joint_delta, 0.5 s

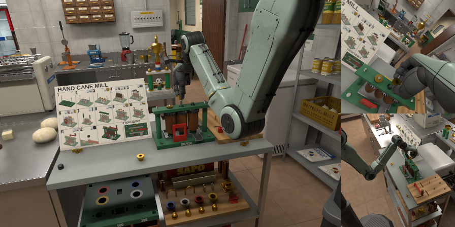R joints 17 12 118 -7 -94 9, 589 -166 200, 0 0 -100, 87 -49 1, 19, tips 20 36 148, 31 75 149, 7 75 149, -13 51 67. Torso joints 834. Camera -122 492 515, 71 -59 -39, -66 -75 -5

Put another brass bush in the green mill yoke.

R500489490500522502485t500515496i499492498m500492497r500499500
